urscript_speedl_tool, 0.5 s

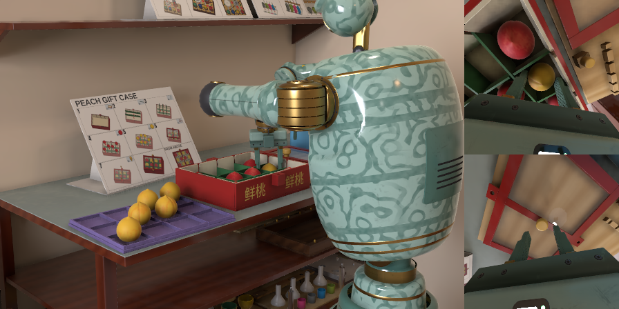R 190 426 2142, 0 100 0, 100 0 -2, 46. L 115 473 1877, 6 100 6, 100 -6 1, 55. Base. Camera 523, 0 22 97, 100 0 0

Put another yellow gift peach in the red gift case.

speedl(in_tool([0.000, 0.000, 0.000, 0.00, 0.00, 0.00]), a=5) # right
rq_move(148) # right
speedl(in_tool([0.009, 0.008, -0.089, 0.00, 0.00, 0.00]), a=5) # left
rq_move(128) # left
set_base([0.000, 0.000, 0.000])
